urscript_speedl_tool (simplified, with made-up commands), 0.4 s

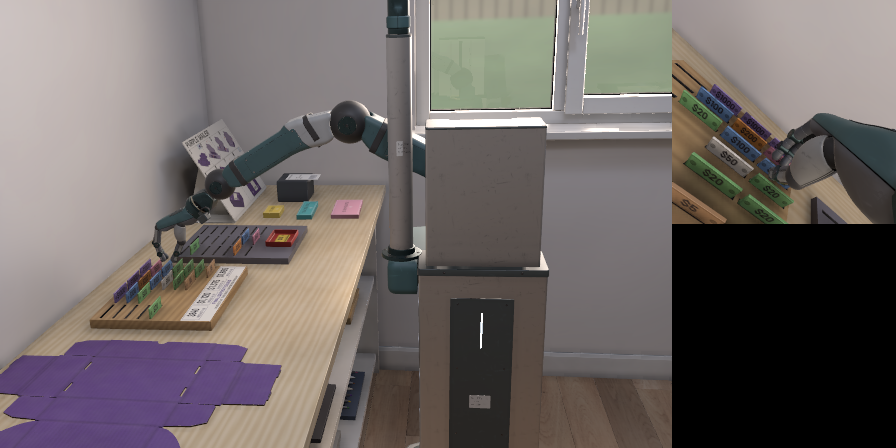R -448 624 1707, -17 99 3, -97 -17 15, 9, tips 15 35 125, 24 59 126, 6 58 126. Base. Camera 698, -1 31 95, 100 4 0

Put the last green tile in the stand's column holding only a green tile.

speedl(in_tool([0.000, 0.000, 0.000, 0.00, 0.00, 0.00]), a=5)
rq_move(232)
set_thumb([0.000, 0.000, 0.000])
set_index([0.000, 0.000, 0.000])
set_middle([0.000, 0.000, 0.000])
set_base([0.276, 0.000, -0.002])
